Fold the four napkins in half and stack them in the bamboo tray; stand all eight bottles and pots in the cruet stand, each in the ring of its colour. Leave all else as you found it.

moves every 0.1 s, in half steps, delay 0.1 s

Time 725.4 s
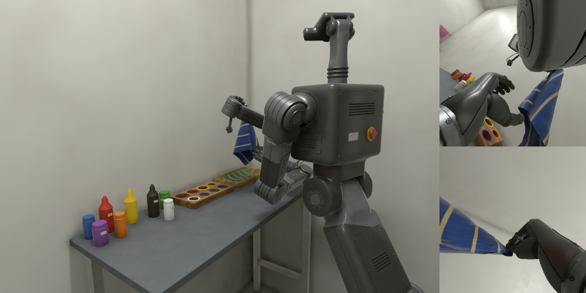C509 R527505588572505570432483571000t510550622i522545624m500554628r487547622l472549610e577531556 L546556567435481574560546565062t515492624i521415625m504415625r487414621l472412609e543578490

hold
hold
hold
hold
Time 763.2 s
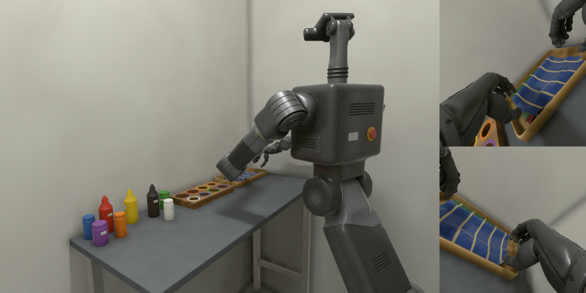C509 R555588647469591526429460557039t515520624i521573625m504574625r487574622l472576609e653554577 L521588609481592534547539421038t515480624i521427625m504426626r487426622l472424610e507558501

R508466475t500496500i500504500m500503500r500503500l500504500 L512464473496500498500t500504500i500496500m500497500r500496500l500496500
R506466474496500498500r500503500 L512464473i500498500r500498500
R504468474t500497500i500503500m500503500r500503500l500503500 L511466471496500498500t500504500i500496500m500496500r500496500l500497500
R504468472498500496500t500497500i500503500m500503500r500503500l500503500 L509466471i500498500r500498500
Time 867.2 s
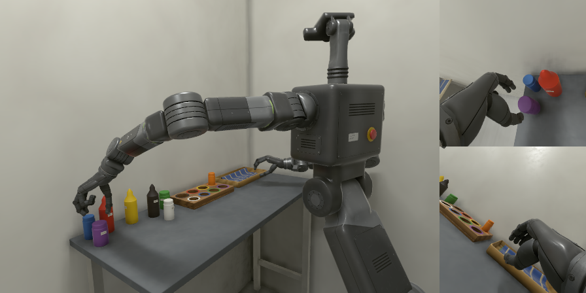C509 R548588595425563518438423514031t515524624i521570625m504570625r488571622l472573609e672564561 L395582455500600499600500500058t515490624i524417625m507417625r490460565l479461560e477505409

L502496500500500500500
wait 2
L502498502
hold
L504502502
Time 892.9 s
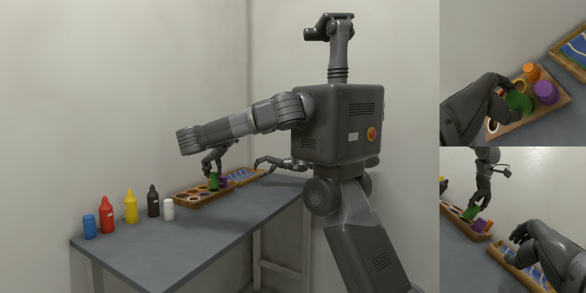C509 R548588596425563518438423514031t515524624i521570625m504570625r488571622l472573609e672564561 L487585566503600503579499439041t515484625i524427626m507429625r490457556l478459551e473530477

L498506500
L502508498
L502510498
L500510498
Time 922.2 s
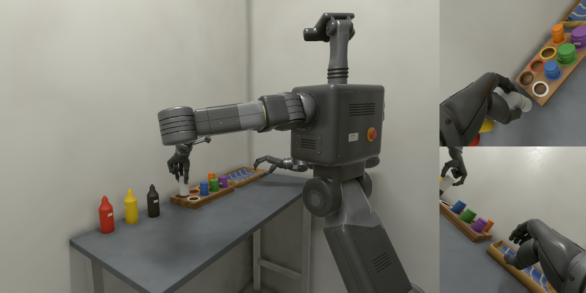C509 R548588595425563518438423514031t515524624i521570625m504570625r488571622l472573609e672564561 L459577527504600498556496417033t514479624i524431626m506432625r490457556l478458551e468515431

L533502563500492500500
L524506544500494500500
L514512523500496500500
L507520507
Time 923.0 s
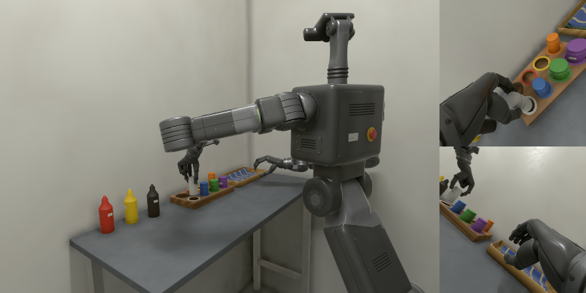C509 R548588596425564518438423514031t515524624i521570625m504570625r488571622l472573609e672564561 L465583539504600498560496420033t514479624i524431626m506432625r490457556l478458551e467520442

hold
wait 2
L502496498500498500500
hold
L500496498
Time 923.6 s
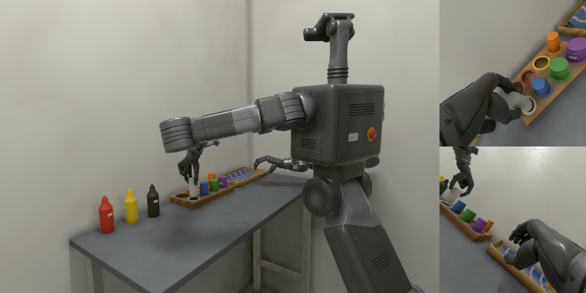C509 R548588596425564518438423514031t515524624i521570625m504570625r488571622l472573609e672564561 L465583539505600498560496420033t514479624i524431626m506432625r490457556l478458551e467520442

L500498498
hold
hold
L504500498502500502500
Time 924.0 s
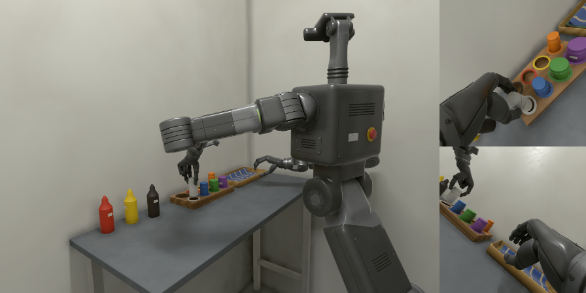C509 R548588596425564518438423514031t515524624i521570625m504570625r488571622l472573609e672564561 L465583538505600498560496420033t514479624i524431626m506432625r490457556l478458551e467520442

L504502498504500502500
L504504500
L502504500
L502506502
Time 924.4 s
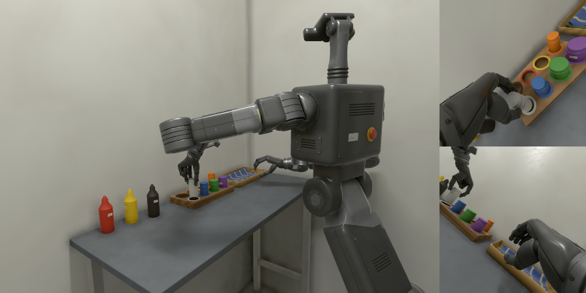C509 R548588596425563518438423514031t515524624i521570625m504570625r488571622l472573609e672564561 L465584538504600500560498420033t514479624i524431626m506432625r490457556l478458551e467521442

L502510500
L502512500
L500512498
L502512498
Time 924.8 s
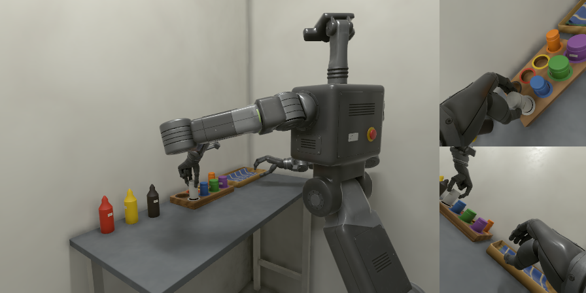C509 R548588596425564518438423514031t515524624i521570625m504570625r488571622l472573609e672564561 L465587539504600500560498420033t514479624i524431626m506432625r490457556l478458551e467522442

L502514498
L502514500
L502514500t503487498i499509498m500505498
L502514500
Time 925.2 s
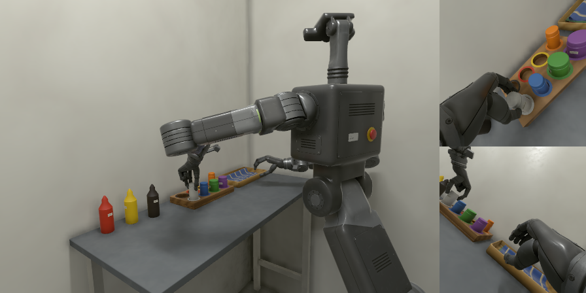C509 R548588596425564518438423514031t515524624i521570625m504570625r488571622l472573609e672564561 L465590539504600500560498420033t515479624i524431626m506432625r490457556l478458551e467523442

L502512498
L500510498
L502506498
L502502500
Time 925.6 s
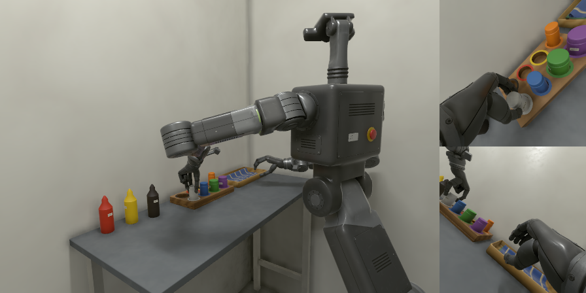C509 R548588596425564518438423514031t515524624i521570625m504570625r488571622l472573609e672564561 L465593538504600500561497420033t516480625i524431626m506432625r490457556l478458551e468524443

hold
L502498500
hold
hold
Lt501487498m500504499
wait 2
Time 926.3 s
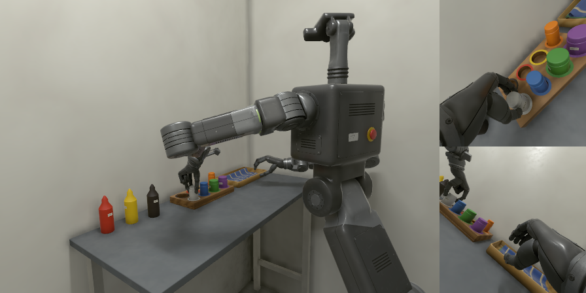C509 R548588596425563518438423514031t515524624i521570625m504570625r488571622l472573609e672564561 L465593539504600500560498420033t515480625i524431626m506432625r490457556l478458551e468524443

L502500500t500490498i499506499m500503499
Lt500497500i500502500m500501500
Lt500501500i500499500m500499500
Lt501501500i500499500
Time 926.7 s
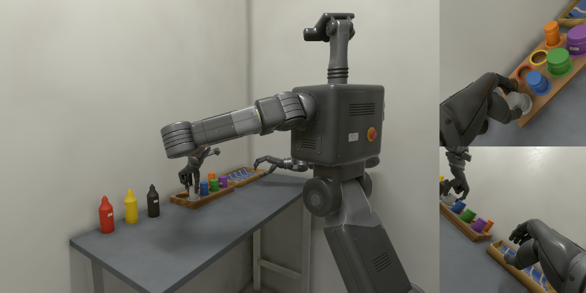C509 R548588596425563518438423514031t515524624i521570625m504570625r488571622l472573609e672564561 L465593539504600500560498420034t515481625i525431626m506432625r490457556l478458551e468524443

Lt501501500i500498500m500498500
Lt500502500i500497500m500497500
Lt500505500i500493500m500493500r500501501l500501501
Lt500506499i499492499m500492500r500501502l501503503
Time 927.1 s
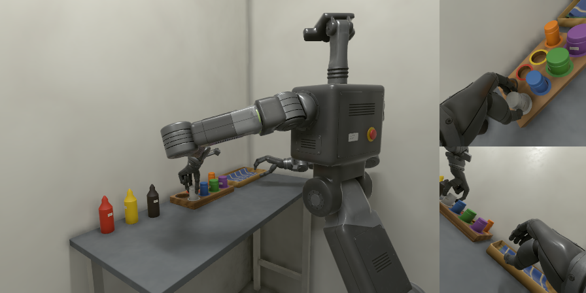C509 R548588596425563518438423514031t515524624i521570625m504570625r488571622l472573609e672564561 L465593539504600500560498420044t515485625i525425626m506426625r490457556l478459551e468524443

Lt500503499r500502506l500501504
Lt500499500m500497500r500501504l500501503
Li500499500r500501507l500501505
Li500501500m500499500r500501505l501501504
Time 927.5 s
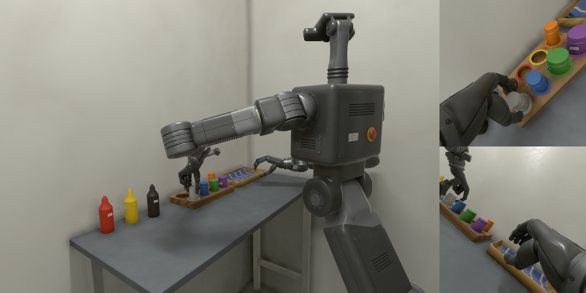C509 R548588596425563518438423514031t515524624i521570625m504570625r488571622l472573609e672564561 L465593539504600500560498420049t515485624i524420625m507422625r490459563l478461557e468524443

Li500501500r500501504l501500504
hold
Lr500500501
hold
L500490498
L500474498e497482494
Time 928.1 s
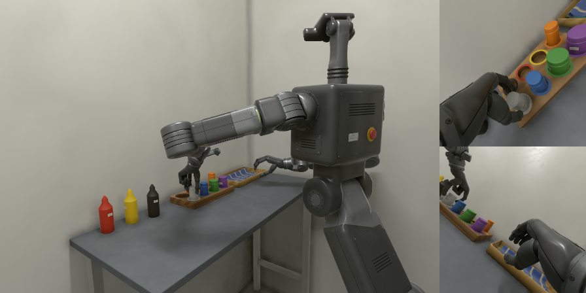C509 R548588596425563518438423514031t515524624i521570625m504570625r488571622l472573609e672564561 L465593539504600500560498420049t515485625i524421625m507421625r490460566l479461559e468524443

L500454498t500501500i500499500m500499500
L500436498502496500500
L493428487500490500500t500503500i500497500m500497500
L480424474502482500500
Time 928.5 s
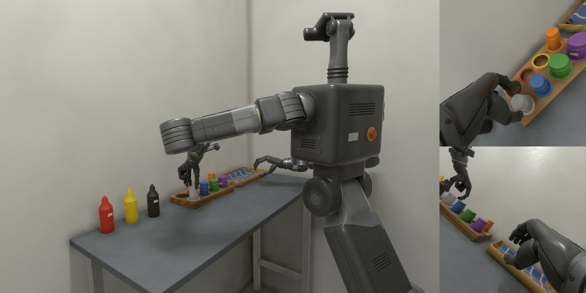C509 R548588596425564518438423514031t515524624i521570625m504570625r488571622l472573609e672564561 L464582538504600501563498422051t515486625i524420625m507420625r490460566l479461559e467520441

L465434459502480500500t500504500i500496500m500496500
L456442450502478500500
L451452446502476500500
L448460447502472500500
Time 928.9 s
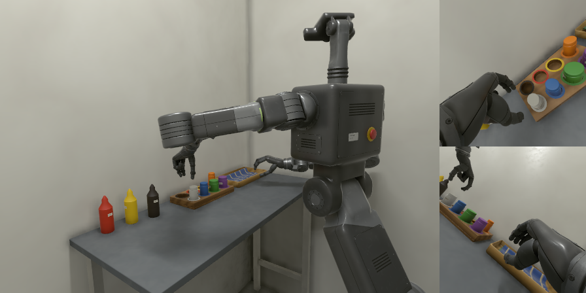C509 R548588596425563518438423514031t515524624i521570625m504570625r488571622l472573609e672564561 L458572530503600502572499430058t515489625i524416625m507416625r490460566l479461559e468514432

L446468451502470498500
L444472453502470498500
L438474452502470500500
L434478450502468500500
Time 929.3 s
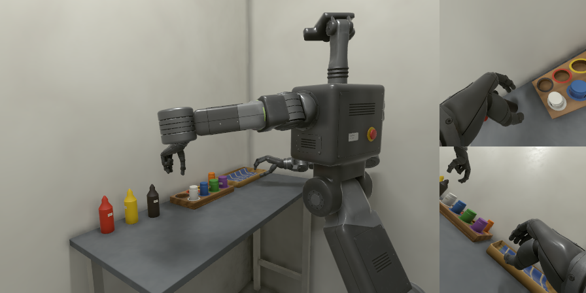C509 R548588595425563518438423514031t515524624i521570625m504570625r488571622l472573609e672564561 L447566521503600505584500446059t515490625i524416625m507416625r490460566l479461559e470511425

L432480450502468500500
L434486452502468500500
L432492454502470500500
L430496454502468500500
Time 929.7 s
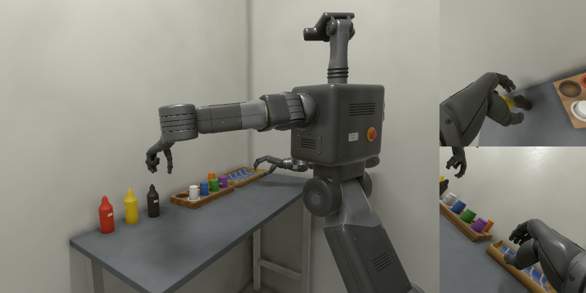C509 R548588595425563518438423514031t515524624i521570625m504570625r488571622l472573609e672564561 L434563511502600507594500465059t515490625i524416625m507416625r490460566l479461559e471510421

L426500455502468500500
L423504457502468500500
L427508462502468500500
L435510466502468500500
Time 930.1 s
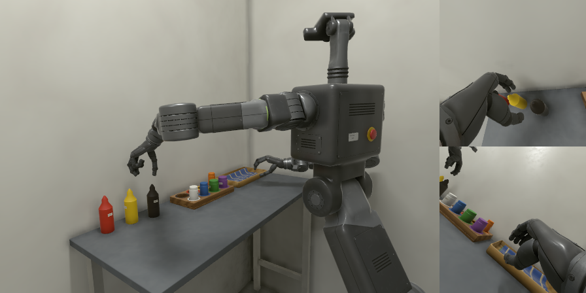C509 R548588595425563518438423514031t515524624i521570625m504570625r488571622l472573609e672564561 L419564503501600509599500485059t515490625i524416625m507416625r490460566l479461559e471510421

L450520474502474500500
L466534481500482502500
L479542488500490502500
L487540493500492502500e497504508
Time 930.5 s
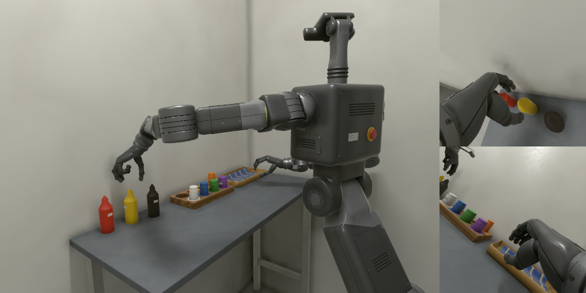C509 R548588595425564518438423514031t515524624i521570625m504570625r488571622l472573609e672564561 L409569498500600510600500501059t515490625i524416625m507416625r490460566l479461559e471512423

L494528497e497500508
hold
hold
hold
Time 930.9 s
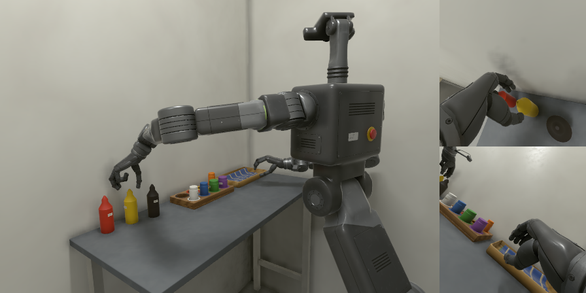C509 R548588596425564518438423514031t515524624i521570625m504570625r488571622l472573609e671564561 L408574497499600510600500504059t515490625i524416625m507416625r490460566l479461559e470512424

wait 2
L502504498
L502512498
L504522498
L504526500
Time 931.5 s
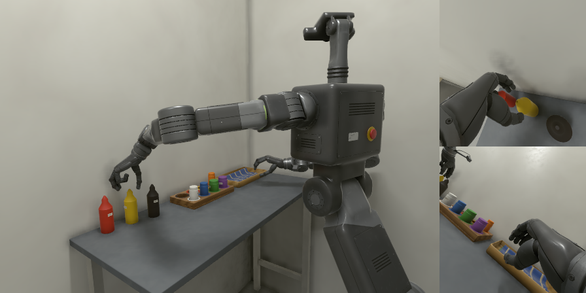C509 R548588595425564518438423514031t515524624i521570625m504570625r488571622l472573609e671564561 L408575497499600510600500504059t515490625i524416625m507416625r490460566l479461559e470512424

L502530500
L502532500
L502532500
L504532500
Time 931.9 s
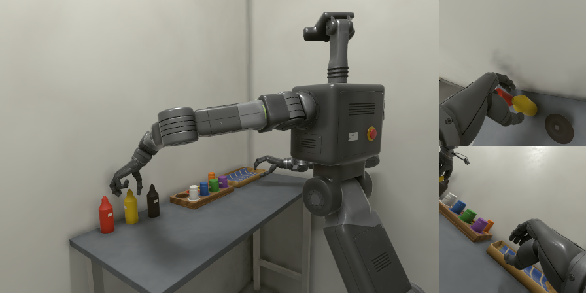C509 R548588595425564518438423514031t515524624i521570625m504570625r488571622l472573609e671564561 L408582497499600510600500504059t515490625i524416625m507416625r490460566l479461559e470514425

L502528500
L502524500
L502518500
L502512500
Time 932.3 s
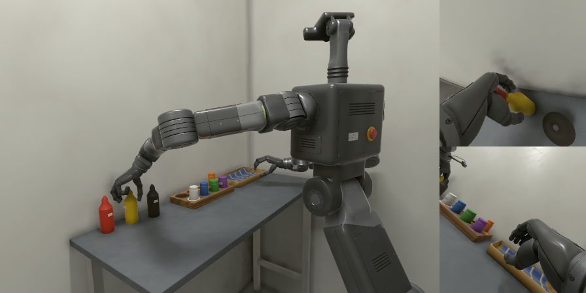C509 R548588595425564518438423514031t515524624i521570625m504570625r488571622l472573609e671564561 L408588497499600510600500503059t515490625i524416625m507416625r490460566l479461559e470515427

L502506500
hold
hold
hold
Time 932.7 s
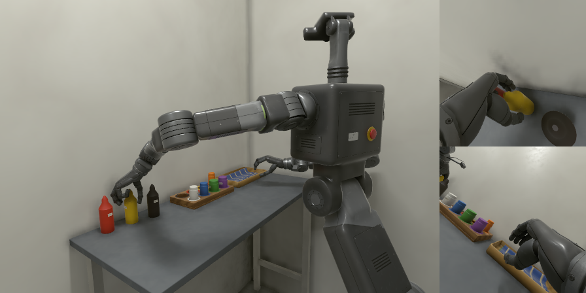C509 R548588595425564518438423514031t515524624i521570625m504570625r488571622l472573609e671564561 L408589497499600510600500504059t515490625i524416625m507416625r490460566l479461559e470516427

L504496502
Lt500497500i500503500m500503500
Lt500495500i500505500m500505500
Lt500495500i500505500m500505500
Lt500496500i500505500m500505500
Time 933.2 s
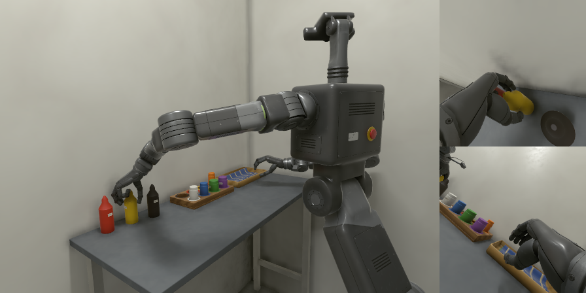C509 R548588595425564518438423514031t515524624i521570625m504570625r488571622l472573609e671564561 L408589497499600510600500504050t515486625i524420625m507420625r490460566l479461559e470516427

Lt500496500i500505500m500505500
Lt500496500i500505500m500505500
Lt500501500i500505500m500505500
Li500499500m500502500
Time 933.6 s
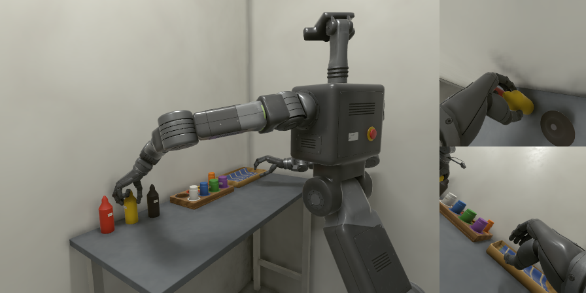C509 R548588595425564518438423514031t515524624i521570625m504570625r488571622l472573609e671564561 L408589497499600510600500504044t515485625i524426625m507426625r490460566l479461559e470516427

Lt500495499i500501500
Lt500488498i499502499m500502499r500500497l500500498
Lt501486498i499505499m500503499
Lt501489498m500504498r500500497l501500497
Li500506500m500506499r500500497
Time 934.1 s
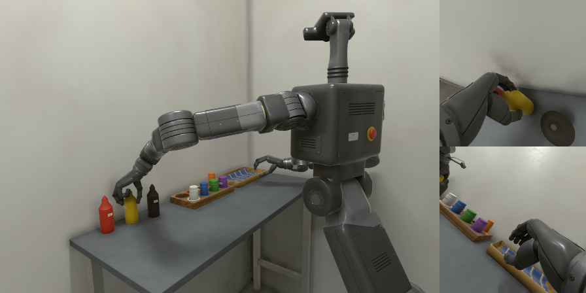C509 R548588595425563518438423514031t515524624i521570625m504570625r488571622l472573609e671564561 L408589497499600510600500503042t515482624i524425625m507425625r490460563l479461557e470516427

Lt501490499r500500497l501499498
Lr500500497l500500498
Li499506499r500500497l500500498
hold
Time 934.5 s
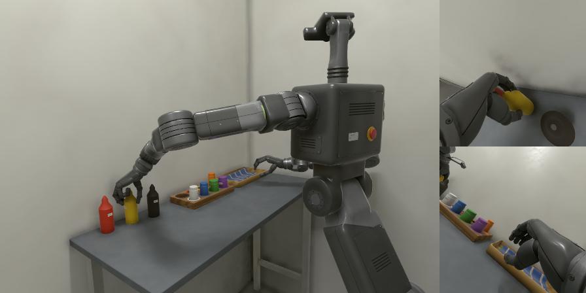C509 R548588595425564518438423514031t515524624i521570625m504570625r488571622l472573609e671564561 L408589497499600510600500503042t515483624i524426626m507426625r490460559l479460554e470516427

Li499505499r500499497l500499498
L502490500
L502474500
L506450499500502500500t501488498r500499499l500499498
L515428491500504502500
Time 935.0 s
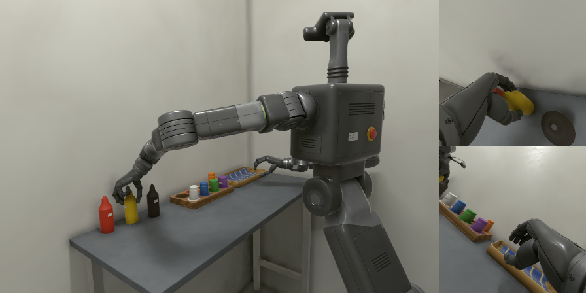C509 R547588595425564518438423514031t515524624i521570625m504570625r488571622l472573609e671564561 L408587497499600510600500503042t515483624i524426625m507426626r490459557l478459552e470515426

L527416484500508502500
L542416480500512502500m499505498r499499499
L556424481500514500500
L567434486500516500500
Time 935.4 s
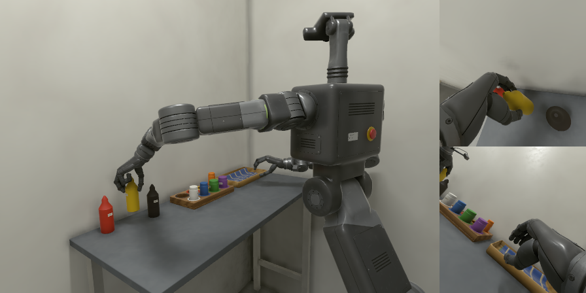C509 R548588596425563518438423514031t515524624i521570625m504570625r488571622l472573609e672564561 L414572494499600510600502498041t515482624i524426625m506426625r490458556l478459551e473508417

L572446498500518500500
L571456510500520498500
L572468526500522498500
L575474539500522498500
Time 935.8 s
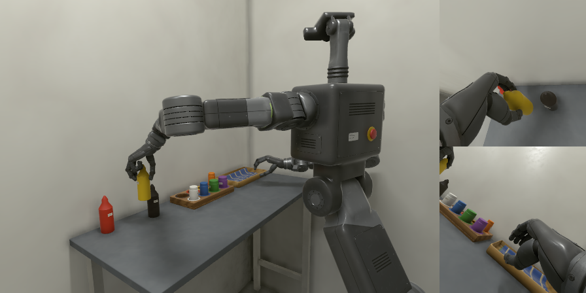C509 R548588595425563518438423513031t515524624i521570625m504570625r488571622l472573609e672564561 L427563494500600510599502485041t515482624i524426625m506426625r490458556l478459551e476505411

L576482551500522500500
L569488558500524500500
L559492565500524500500
L546494572500524498500
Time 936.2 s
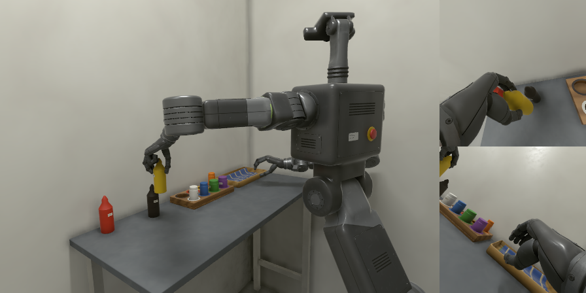C509 R548588595425563518438423514031t515524624i521570625m504570625r488571622l472573609e671564561 L440560504501600510596502470041t515482624i524426625m506426625r490458556l478459551e474506414

L535496579500524498500
L527496587500524500500e472518566
L524496590500522500500e476520572
L522494590500522500500e478516574
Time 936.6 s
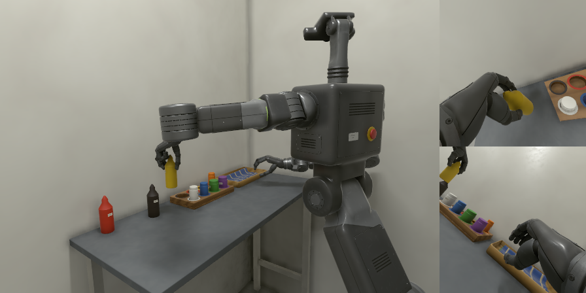C509 R547588595425563518438423513031t515524624i521570625m504570625r488571622l472573609e671564561 L447560519503600509590501456041t515482624i524426625m506426625r490458556l478459551e469511426

L524496588500522500500
L527498585500524502500
L531498585502524500500
L533500583502522500500
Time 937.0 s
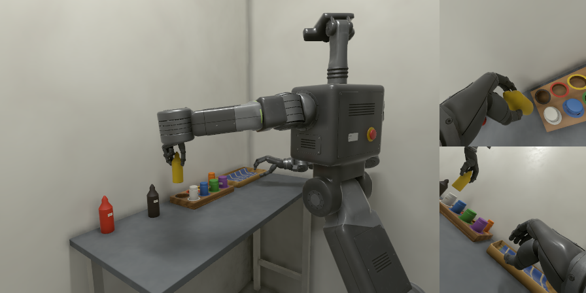C509 R547588596425564518438423514031t515524624i521570625m504570625r488571622l472573609e672564561 L451560536505600508582501442041t515482624i524426625m506426625r490458556l478459551e466514440

L533504583502522500500t500489499r500499500
L535506581500522500500
L535508579500524500500
L540510576502524500500
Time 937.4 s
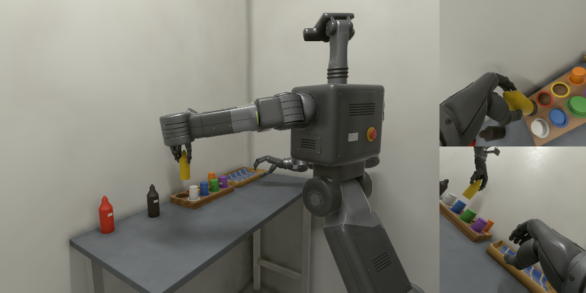C509 R548588596425564518438423514031t515524624i521570625m504570625r488571622l472573609e672564561 L457561553507600507572500431041t515482625i524426625m506426625r490457556l478459551e466517454

L546514574502522500500
L556518575502520500500e512512573
L558524575500520502500e514510569
L556530571500522502500
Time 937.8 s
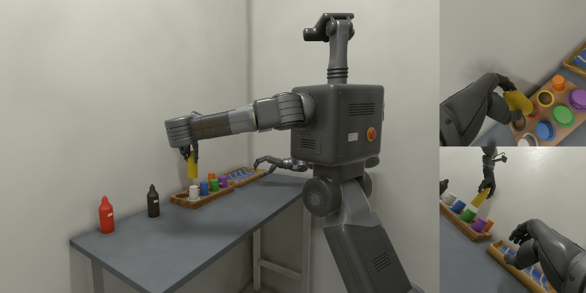C509 R548588596425564518438423514031t515524624i521570625m504570625r488571622l472573609e672564561 L466565568508599507561500421041t515482625i524426625m506426625r490457556l478459551e468520468

L546540554500520500500
L529540533502514500500
L513540511502508500500
L504534500
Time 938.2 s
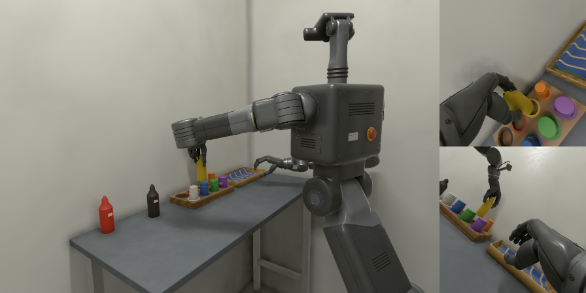C509 R548588596425563518438423514031t515524624i521570625m504570625r488571622l472573609e672564561 L474574578508600506551501414041t515482625i524426625m506426625r490457556l478459551e470524475

L500526498500502500500
hold
L502500498
hold
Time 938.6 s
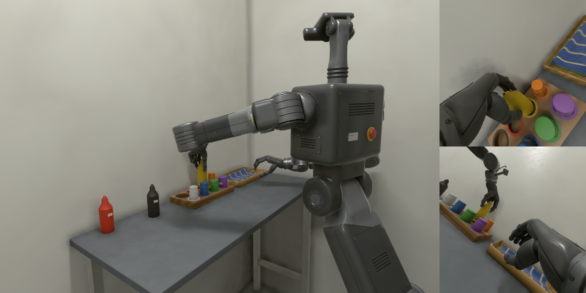C509 R548588596425564518438423514031t515524624i521570625m504570625r488571622l472573609e672564561 L473578578508600505550501413041t515482625i524426625m506426625r490457556l478459551e471525475

hold
hold
hold
L498498500500500498500
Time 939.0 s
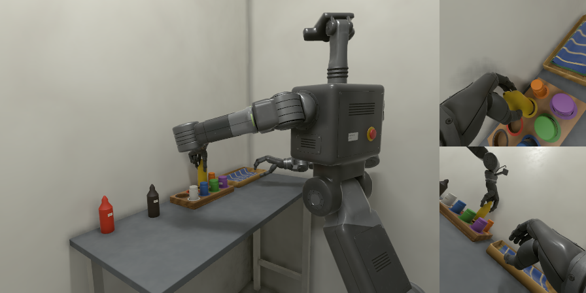C509 R548588596425563518438423514031t515524624i521570625m504570625r488571622l472573609e672564561 L474578578508600505550501413041t515482625i524426625m506426625r490457556l478459551e471525475

L498502502500500496500
L498504502500500496500
L500504500
L502504498
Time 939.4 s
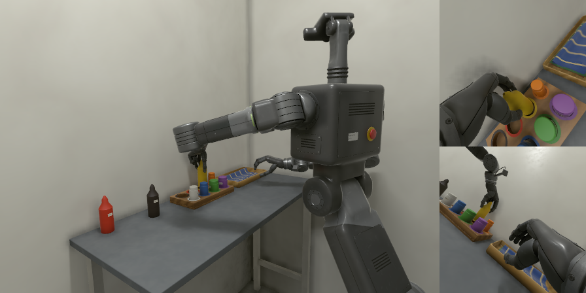C509 R548588596425564518438423514031t515524624i521570625m504570625r488571622l472573609e672564561 L473579578510599505550500413041t515482625i524426625m506426625r490457556l478459551e471526475

L502506498
L502510498
L500510500
L502512498
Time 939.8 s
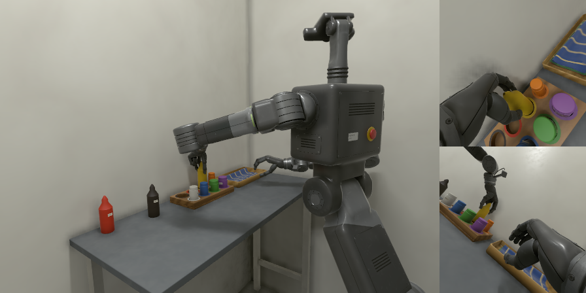C509 R548588596425563518438423514031t515524624i521570625m504570625r488571622l472573609e672564561 L473581578510599505550500413041t515482625i524426625m506426625r490457556l478459551e471527476

L500512498
L500514498
L500514498
L502514498
